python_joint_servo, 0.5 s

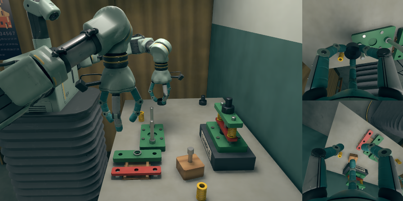R joints 125 69 -95 111 -124 143 80, 377 -381 289, 0 0 -100, 0 100 0, 50, tips 0 -33 147, 29 17 147, -29 17 147. L joints 100 22 -91 94 -118 112 -37, 508 69 162, 1 0 -100, 30 -95 0, 36, tips 0 26 146, 22 -13 146, -23 -13 146. Torso joints 355. Base. Camera 464 -913 563, -1 92 -38, 100 0 -3
right.servo_j([2.175, 1.196, -1.653, 1.939, -2.165, 2.504, 1.390])
right.gripper.move(0.050)
right.move_thumb(0.000, -0.033, 0.147)
right.move_index(0.029, 0.017, 0.147)
right.move_middle(-0.029, 0.017, 0.147)
left.servo_j([1.741, 0.382, -1.593, 1.633, -2.056, 1.950, -0.649])
left.gripper.move(0.036)
left.move_thumb(0.000, 0.026, 0.146)
left.move_index(0.022, -0.013, 0.146)
left.move_middle(-0.023, -0.013, 0.146)
torso.move(0.355)
base.move(0.000, 0.000, 0.000)

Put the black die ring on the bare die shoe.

right.servo_j([2.181, 1.191, -1.654, 1.935, -2.166, 2.510, 1.387])
right.gripper.move(0.051)
right.move_thumb(0.000, -0.034, 0.147)
right.move_index(0.029, 0.016, 0.147)
left.servo_j([1.643, 0.198, -1.540, 1.726, -2.173, 1.951, -0.156])
left.gripper.move(0.021)
left.move_thumb(0.000, 0.001, 0.134)
left.move_index(-0.009, 0.005, 0.126)
left.move_middle(0.009, 0.005, 0.126)
torso.move(0.352)
